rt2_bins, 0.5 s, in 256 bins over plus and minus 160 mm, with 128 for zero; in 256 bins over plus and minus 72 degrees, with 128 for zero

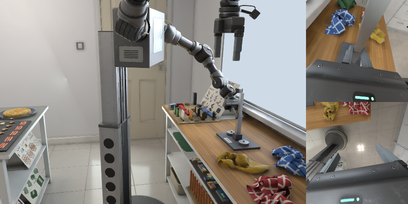R 460 -420 558, 0 0 -100, 48 -88 0, 110. L 585 184 159, 33 -78 -53, -92 -39 0, 24. Base. Camera 420 -1325 629, -22 94 -26, 97 23 0

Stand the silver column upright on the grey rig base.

0 128 128 128 128 128 128 0 128 128 105 128 128 128 255 128 128 128
